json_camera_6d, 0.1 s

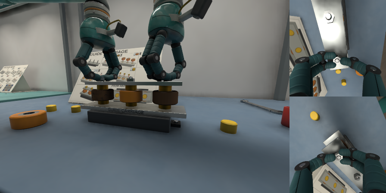R 49 -33 236, 1 99 13, -78 9 -61, 7, tips 0 -13 128, 12 10 129, -12 12 130. L -117 -40 282, 0 99 15, -49 13 -86, 8, tips 0 14 128, 12 -12 130, -12 -10 129. Base. Camera 101, 0 -99 -14
{"right": {"position": [0.049, -0.033, 0.236], "rotation": [0.619, 0.100, -0.779, -0.785, 0.089, -0.613], "gripper": 0.007, "thumb": [0.000, -0.013, 0.128], "index": [0.012, 0.010, 0.129], "middle": [-0.012, 0.012, 0.130]}, "left": {"position": [-0.117, -0.040, 0.282], "rotation": [0.874, 0.069, -0.480, -0.485, 0.131, -0.865], "gripper": 0.008, "thumb": [0.000, 0.014, 0.128], "index": [0.012, -0.012, 0.130], "middle": [-0.012, -0.010, 0.129]}, "base": [0.000, 0.000, 0.000]}

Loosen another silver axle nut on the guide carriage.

{"right": {"position": [0.049, -0.034, 0.236], "rotation": [0.922, 0.043, -0.384, -0.386, 0.132, -0.913], "gripper": 0.000, "thumb": [0.000, -0.005, 0.124], "index": [0.012, 0.005, 0.127], "middle": [-0.012, 0.005, 0.127]}, "left": {"position": [-0.116, -0.041, 0.282], "rotation": [1.000, -0.009, 0.007, 0.008, 0.151, -0.988], "gripper": 0.000, "thumb": [0.000, 0.008, 0.126], "index": [0.012, -0.006, 0.128], "middle": [-0.012, -0.008, 0.128]}, "base": [0.000, 0.000, 0.000]}
